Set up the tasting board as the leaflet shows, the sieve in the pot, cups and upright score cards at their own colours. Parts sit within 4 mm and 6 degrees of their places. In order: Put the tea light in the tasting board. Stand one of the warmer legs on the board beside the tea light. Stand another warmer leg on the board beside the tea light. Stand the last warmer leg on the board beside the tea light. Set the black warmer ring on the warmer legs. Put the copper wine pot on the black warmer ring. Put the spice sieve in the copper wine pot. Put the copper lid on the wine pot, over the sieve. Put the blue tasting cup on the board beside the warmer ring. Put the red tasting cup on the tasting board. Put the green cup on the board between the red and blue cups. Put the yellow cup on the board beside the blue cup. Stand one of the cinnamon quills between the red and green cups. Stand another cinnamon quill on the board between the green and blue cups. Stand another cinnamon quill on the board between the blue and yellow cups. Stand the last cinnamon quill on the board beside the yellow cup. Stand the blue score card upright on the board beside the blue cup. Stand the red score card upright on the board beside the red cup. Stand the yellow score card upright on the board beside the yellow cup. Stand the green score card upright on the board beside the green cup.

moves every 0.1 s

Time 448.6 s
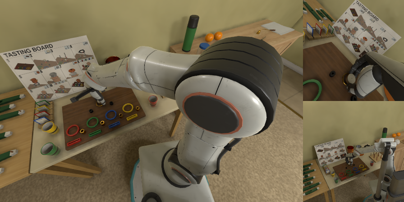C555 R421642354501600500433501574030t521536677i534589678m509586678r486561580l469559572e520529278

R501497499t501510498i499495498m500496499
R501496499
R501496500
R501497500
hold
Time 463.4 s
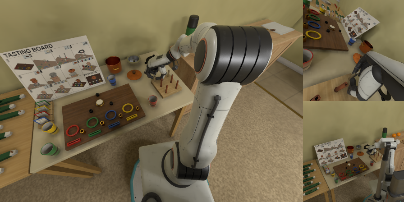C555 R502644398497600500405497531001t524549655i526582657m509561605r486557594l470555585e531534301

Rt500503500i500494500
Rt500500499i500499498
Rt501503498i501497497m500500497r500500497l500500498
Rt501505497i501495496m500499495r500500496l501501496
Rm500500495r500500496
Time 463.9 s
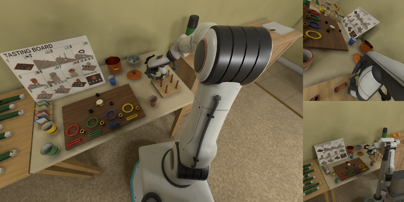C555 R502644398497600500405497531000t525550654i526579656m509561602r486557591l470556582e531534301

Rt501506498i501495498m500500495r500500496l501501496
Rm500500495r500500496l501501497
Rm500500496r500500496l501501497
Rm500500496r499501496l500501497
R500497499m500500496r499501496l500500497
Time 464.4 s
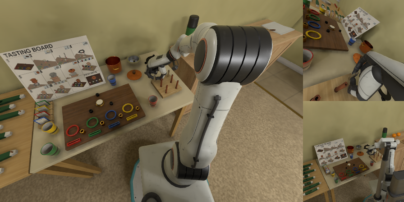C555 R502644398497600500405497531000t525550654i527579656m509561595r486557585l470558577e531534301

R500489499m500500496r500501496l500501497
R500479499
R500465499m500502498r500502498l500501498
R498456498
R486459490
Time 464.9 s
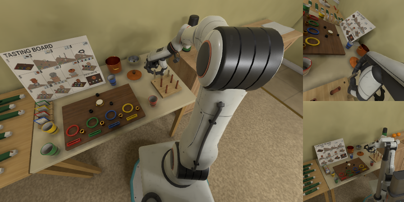C555 R501631398497600501405497531000t525550654i527579656m509563590r486559581l469559573e531532295

R472470481m500501499r499502498l500501499
R462487474
R458498472500500501500
R457504471
R457504470
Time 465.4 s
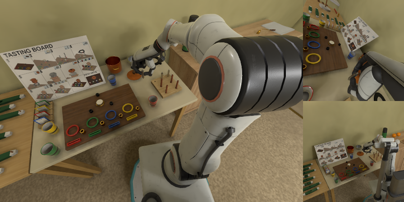C555 R484624387497600501405497531000t525550654i527579656m509564589r486561579l469560572e528529282

R457504470
R456504470
R456504471
R456504471
R457504470501500502500
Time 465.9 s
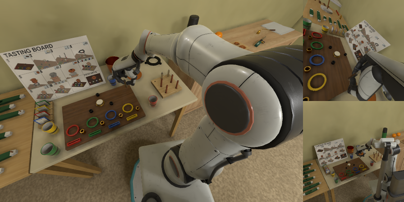C555 R457627369497600501405497531000t525550654i527579656m509564589r486561579l469560572e528528273

R457504470
R456504470
R456504471500500502500
R457503471
R456504471
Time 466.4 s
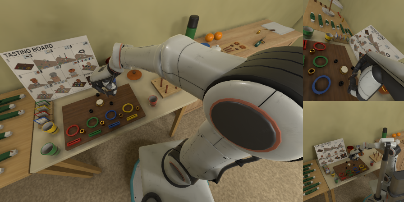C555 R435629355497600502405496532000t525550654i527579656m509564589r486561579l469560572e528528272

R456504471
R458504472
R464506476500500503500
R471509481
R484510489
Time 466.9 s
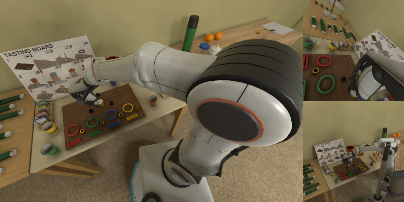C555 R412633340496600502405495532000t525550654i527579656m509564589r486561579l469560572e523528276

R495510496
R501507500
R501503501
hold
hold
